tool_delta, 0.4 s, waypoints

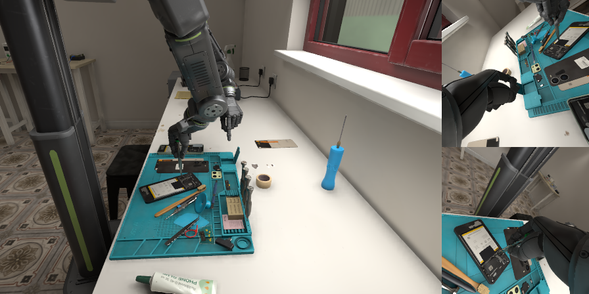R -106 328 599, -2 100 1, -75 -2 66, 2, tips 12 32 104, 20 46 106, 5 46 106, -8 34 52, -18 34 47. L 26 338 781, -6 100 -1, -38 -1 92, 0, tips 28 -65 79, 24 -89 104, 5 -33 54, -8 -32 49, -18 -31 46. Base. Camera 1180, 1 45 89, 100 -2 0

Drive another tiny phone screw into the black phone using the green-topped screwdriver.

R498499501501503394498t501505499i499497499m500498499r500500500l500500500 L500500500500500500500t500500500i500497498m500500500r500500500l500500500 B500500500
